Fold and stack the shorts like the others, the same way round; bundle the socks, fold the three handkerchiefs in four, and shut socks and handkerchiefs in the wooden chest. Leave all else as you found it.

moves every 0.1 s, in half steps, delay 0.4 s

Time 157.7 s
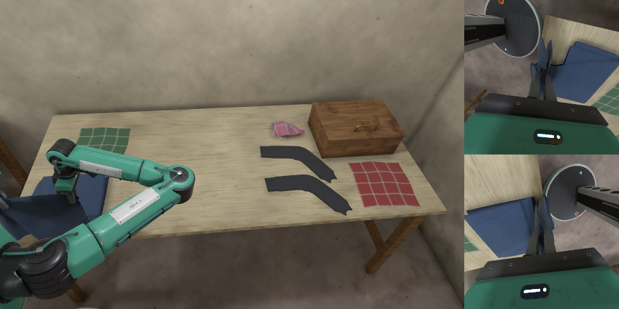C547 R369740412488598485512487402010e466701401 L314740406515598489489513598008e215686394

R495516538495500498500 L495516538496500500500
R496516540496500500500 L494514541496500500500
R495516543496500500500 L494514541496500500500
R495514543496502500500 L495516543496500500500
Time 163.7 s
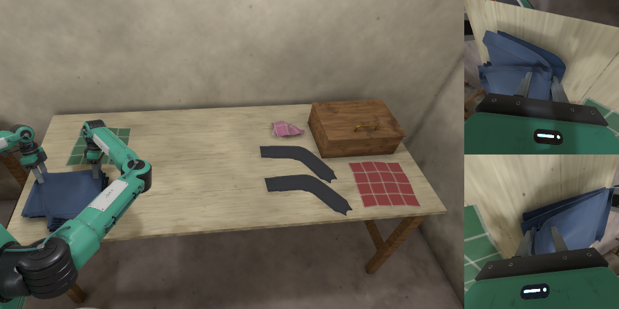C547 R363778470491592461511462408040e428715420 L307778463518592465489537592040e246709407

R496482529511500502500 L496484529511500500500
R494484530509500501500 L496482529511500502500
R496488519506500500500 L496488519
R498494505503500501503 L498494505502500499503
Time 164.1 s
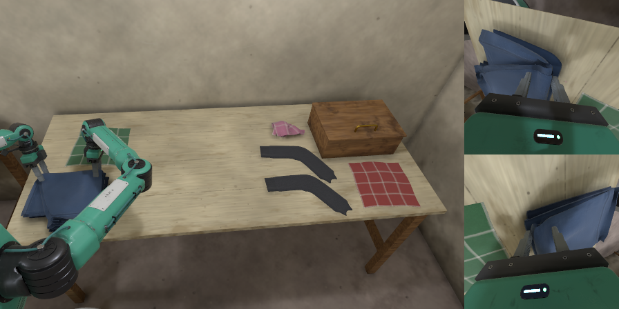C547 R362776473490594467511469406043e428714420 L306776467518594470489532594043e245707407

hold
hold
hold
hold
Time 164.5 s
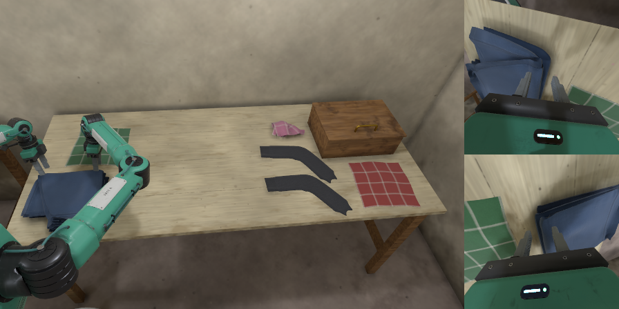C547 R362774479489596473511474404043e426712421 L306774472517596476489526596045e247706408

hold
hold
L500498496
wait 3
R502478495507500502500 L497478493506500500500
R505458490514500503503 L493458488515498499503
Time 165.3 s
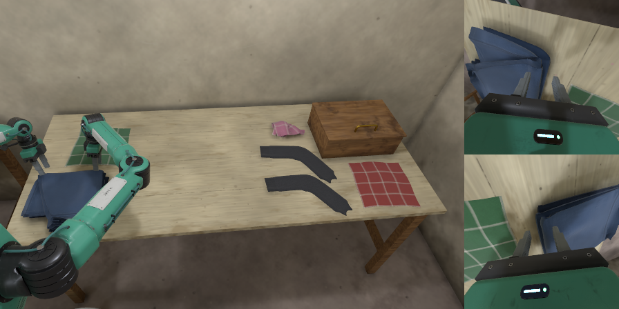C547 R362774479489596473511474404046e426712421 L306774472517595476489526596046e246706408

R506448487517502504500 L492448486517498500500e455468487
R506450487515502505500 L494450483517500500500e462466491
R508454486515500505500 L496452484515500499500
R507454485512500504500 L495454482514500497500
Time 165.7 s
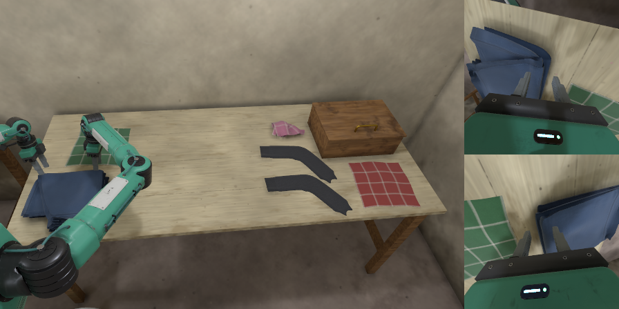C547 R362771478488596476512477403046e428712420 L306771471517596479489523597048e245705408

R508454482508500505500 L497454480511500496500
R509454479505500509500 L497454475508500493500
R510456475504500511500 L498454473505498492500
R511456472504500509500 L497456471505498492500
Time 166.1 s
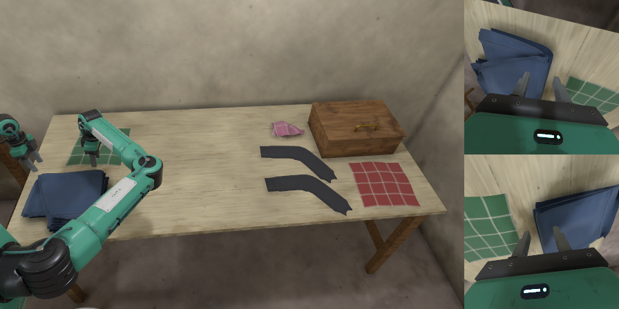C547 R364761475485598487512489401049e438708418 L305761468518598491489511599049e234698405

R512456470504500509500 L500456468505500490500
R513456467502500510500 L500456466505500490500
R514458465502500510500 L499458464505500492500
R516458464504502509500 L500458461505500492500
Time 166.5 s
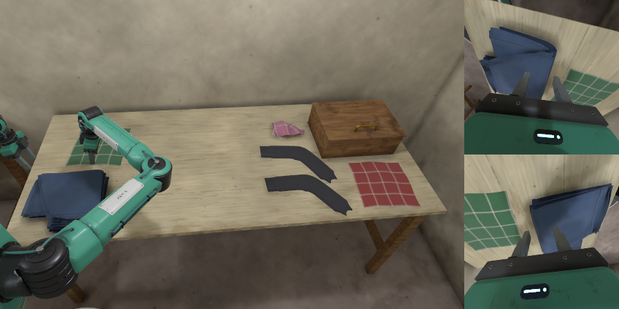C547 R366752471478597492512494401049e446705414 L304751463523597497488506599049e226694401

R517458461504502509500e539486474 L501458459505500492500
R518462463502500510500 L502462461505500492500
R510476475 L501476474
R503490490501500502500
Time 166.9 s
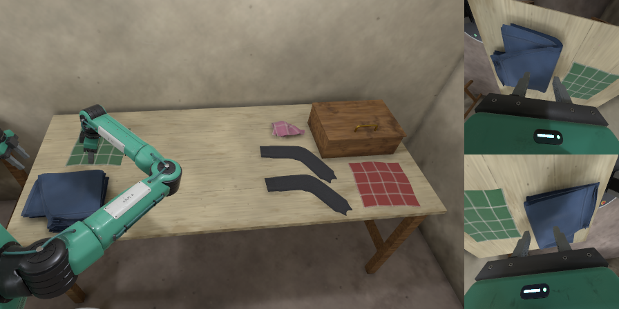C547 R369741463471595495512498401049e457703408 L304741455530595502488502599049e216691395

hold
hold
hold
hold
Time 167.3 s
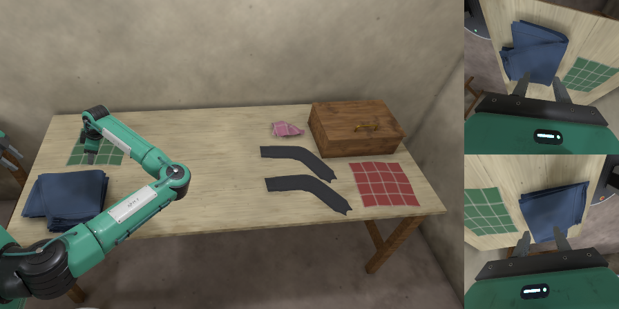C547 R372736458466594496512500401049e463701404 L305736449534594504488500599049e212689392

hold
R499498496
hold
hold
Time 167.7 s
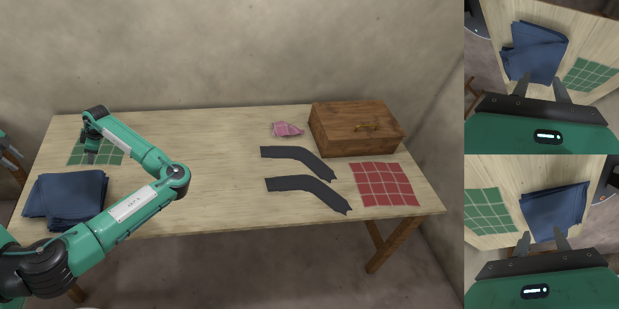C547 R372736459466594496511500401049e463701404 L305736449534594504488500599049e212690392

hold
B500499500
B500496500
B501492500
B501487500
B501482500
B501478500
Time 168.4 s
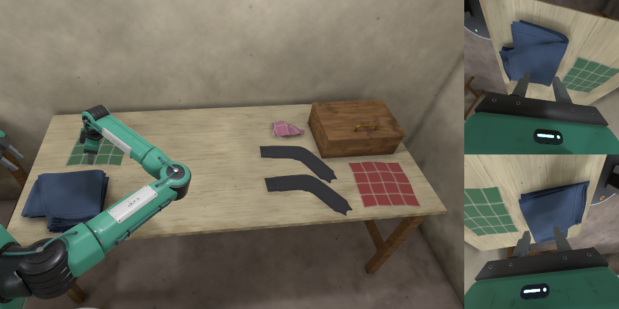C547 R372736458466594496511500401049e463701404 L305736449534594504488500599049e213689392

B502475500
B502471500
B502466501
B503462501
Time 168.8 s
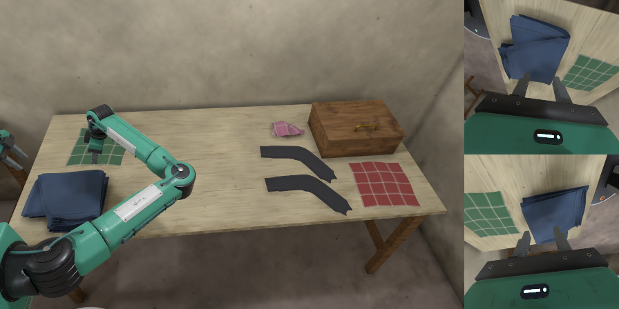C547 R378736459466594496511500401049e471701405 L311737451534594504488500599049e220690393

B503459500
B503455500
B503451500
B504448500
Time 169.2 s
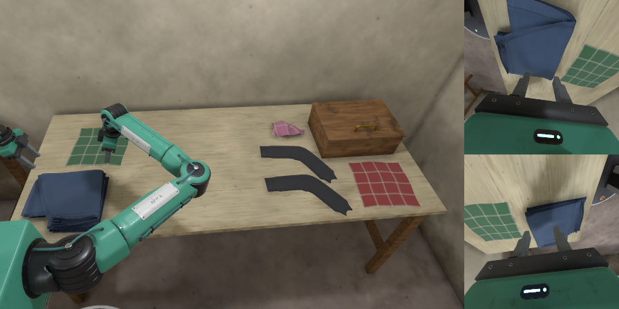C547 R389736461467594496511500401049e480701407 L322737453534594504488500599049e230690395

B504445500
B504442501
B504440501
B504437500
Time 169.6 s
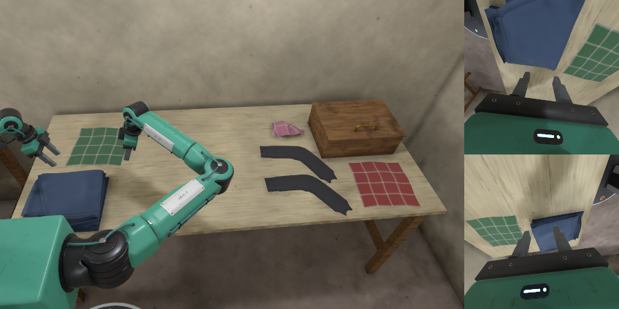C547 R408736465466594496512500401049e499701411 L341737456534594504488500599049e249690398

B504435500
B505432500
B505430501
B505429501
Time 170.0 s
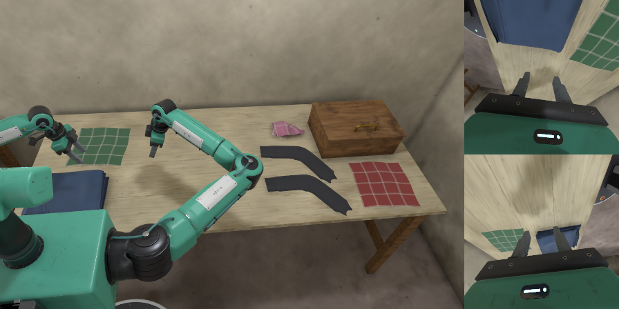C547 R436736470466594496512500401049e531701417 L369737461534594504488500599049e280689404

B505427500
B505426500
B505426501
B505425501
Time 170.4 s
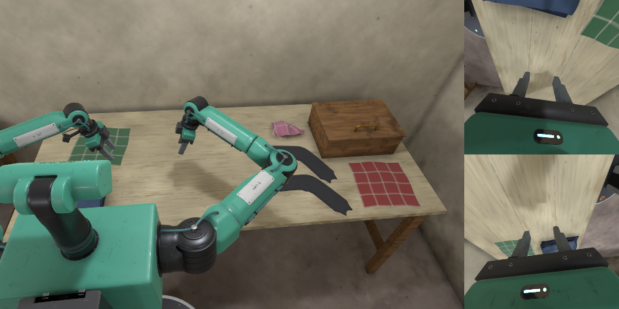C547 R465736476466594496512500401049e560701422 L398737466534594504488500599049e310690409

B505424500
B505424500
B506424501
B506425501
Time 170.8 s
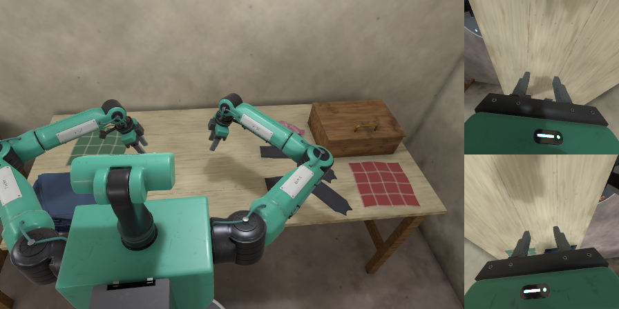C547 R492736481466594496512500401049e584701427 L425736471534594504488500599049e334689413

B505425500
B505426500
B505427500
B505429501
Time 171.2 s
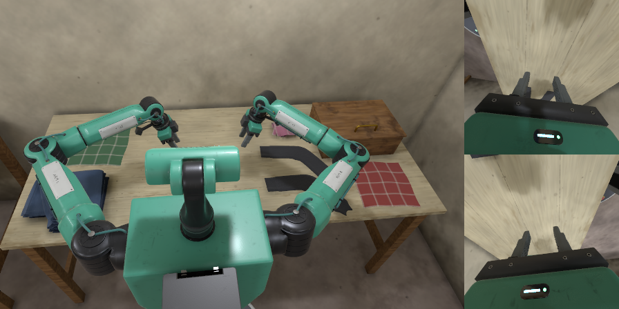C547 R525736487466594496512500401049e616701433 L458736477534594504488500599049e366689419

B505431501
B505433501
B504435500
B504437500
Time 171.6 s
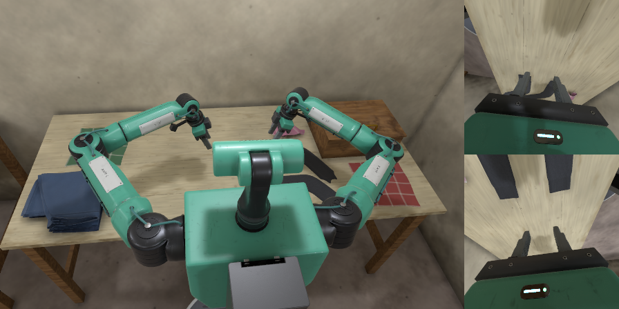C547 R556736493466594496512500401049e648701439 L489736483534594504488500599049e397689425

B504440500
B504443500
B504446501
B504449501
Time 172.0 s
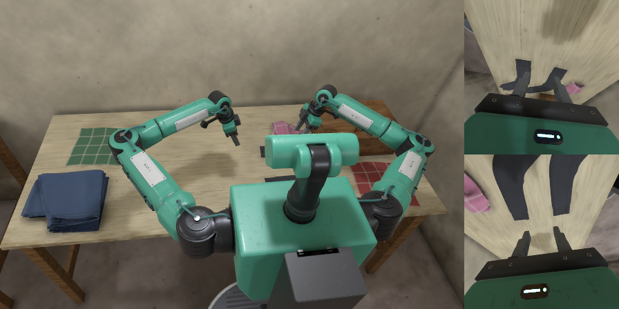C547 R585736499466594496512500401049e677701445 L518737489534594504487500599049e426689430

B503452500
B503455500
B503459500
B502463500
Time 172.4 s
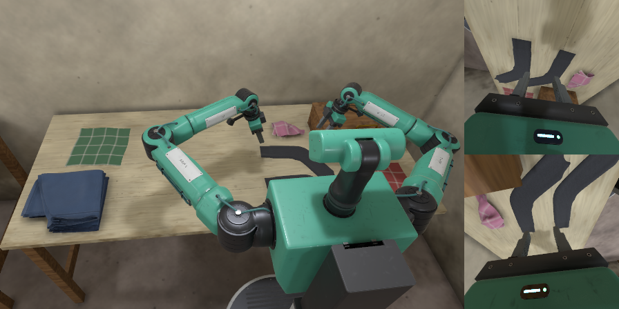C547 R612736504466594496513500401049e706701451 L545736494534594504487500599049e456689436

B502467500
B502471501
B502475501
B501480500
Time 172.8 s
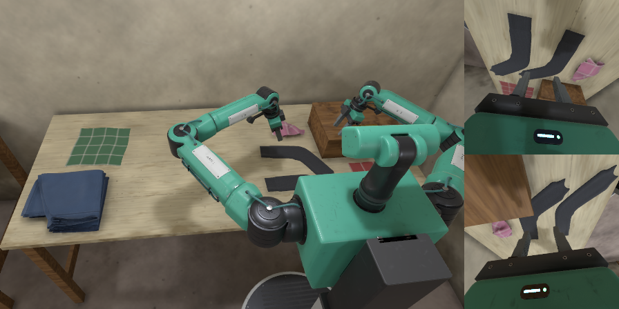C547 R629736507466594496513500401049e720701454 L562736497534594504487500599049e470689438

B501484500
B501488500
B501492500
hold
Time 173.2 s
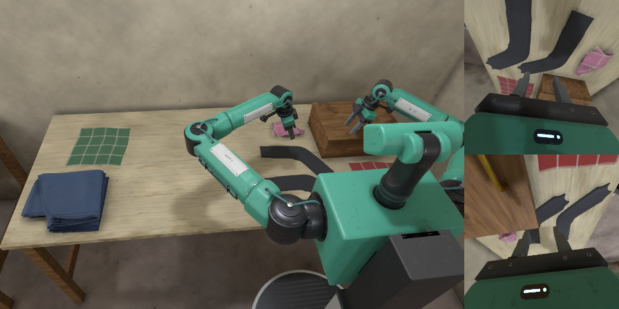C547 R641736509466594496513500401049e733701456 L574736500534594504487500599049e483689441

hold
hold
R492508490501496497500 L491508504503514503500
R489520483502492495503 L485520510504528505500
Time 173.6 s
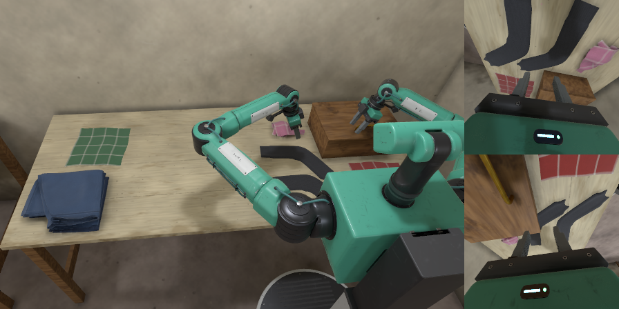C547 R647736510466594496513500401049e738701457 L580736501534594504487500599049e488689442

R486524480503490492500 L481526512504534505500
R486524480503490492500 L479524512507534506500
R485524478502488493500 L478522510507534506500
R485522478502488495500 L480522510507534506500
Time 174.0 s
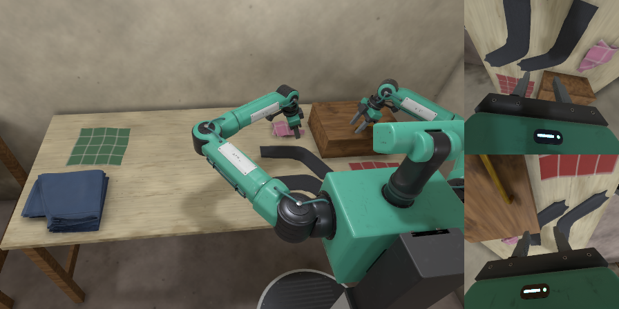C547 R646737510467594496514500401049e738701457 L579737501533594504491499600049e489690442

R485522478504490494500 L481524512507532506500
R488524479503490492500 L480524514505532507500
R486524480502490493500 L479524512505534507500
R486524480502490493503 L479524512507534506500
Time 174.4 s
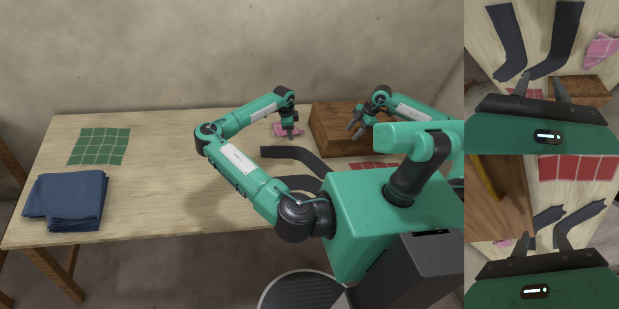C547 R643743505473596495523501403052e736703459 L574743505529596499520495598049e490693443

R485524478503490492500 L479522512507532506500
R486522480504490494500 L481522512507532506500
R486522480502490495500 L482524513507534506500
R486522480502490493500 L480524514505534507500
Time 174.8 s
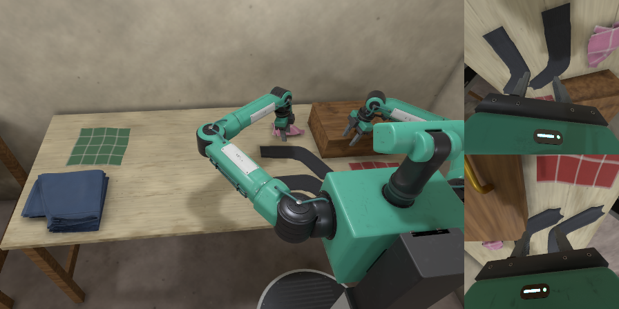C547 R640748502477597495529502404052e734704460 L570748507524597496541494591049e492694444

R486522480503488492500 L479522512505532507500
R486522480504490494500 L479522512507532506500
R486524480502490493500 L479524512507534506500
R486524480502490493503 L480522514507534506500
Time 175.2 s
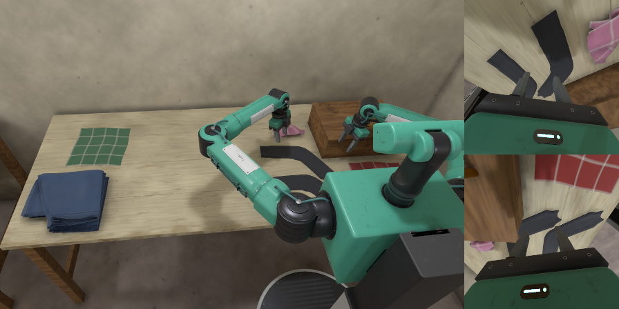C547 R637754497483599496538502407055e731706462 L565754511518598495565492575049e494697446

R486522480504490494500 L480522514507534506500
R488522479504490494500 L480522514507532506500
R486522480502488493500 L480522514505532507500
R486522480502488493500 L480524514505534507500
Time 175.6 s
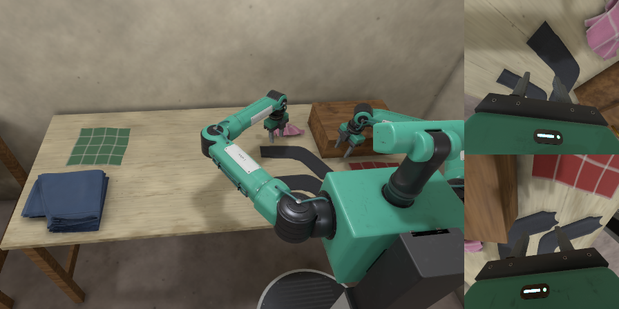C547 R634759494488599496544502410055e728708463 L561759514513599495580493559049e495698446

R487524482503490492500 L480524514507534506500
R486524480504490494503 L480524514507532506500
R486522480502490495500 L480522514507532506500
R488520481502490493500 L483520513507532506500
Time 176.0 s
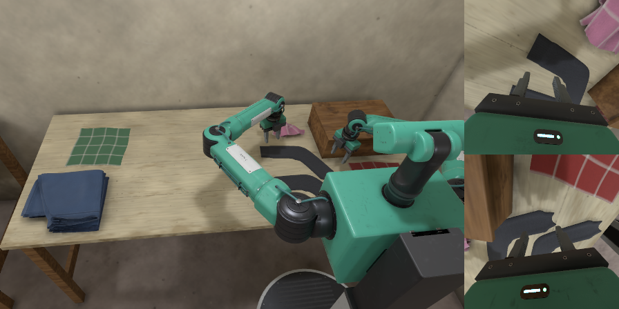C547 R631764490493600498551502414058e724710465 L557764517507600496593495537049e496699447

R491512488 L490512508503520503500
R498504494502498499503 L496502501
hold
R501498497
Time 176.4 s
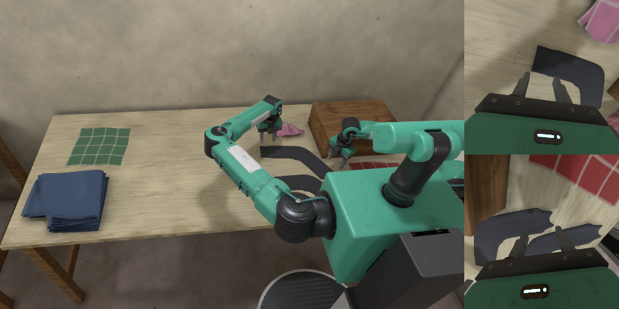C547 R628770486498600500558501419058e720712467 L552770521502600499599498512049e498701448

hold
hold
hold
hold
